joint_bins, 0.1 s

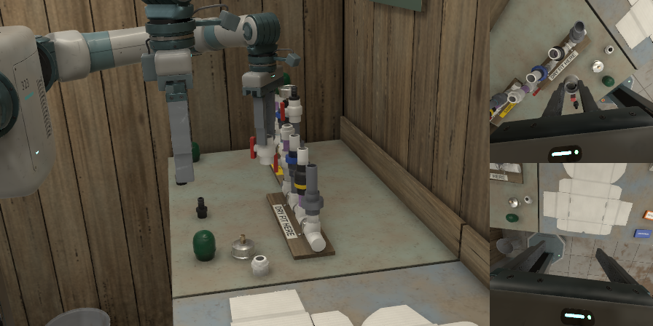R joints -15 134 26 129 128 -68 48, 418 -315 397, 0 0 -100, 0 -100 0, 128. L joints 89 35 -82 101 91 -98 32, 606 167 255, -1 0 -100, -56 -83 1, 34. Torso joints 756. Base. Camera 440 -1114 682, 8 93 -36, 99 -11 -6

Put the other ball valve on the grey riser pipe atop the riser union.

128 128 128 128 128 128 128 255 131 116 129 111 129 126 148 48 128 128 128 128
